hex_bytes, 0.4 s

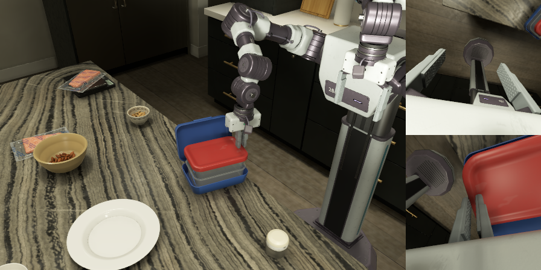R 125 770 1032, -2 100 1, -93 -1 -35, 11. L 394 486 824, 0 100 0, -61 0 79, 104. Camera 879, 0 57 82, 100 1 0

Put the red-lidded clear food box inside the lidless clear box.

7F580187181E8257FCFFA8007FF800800800800000
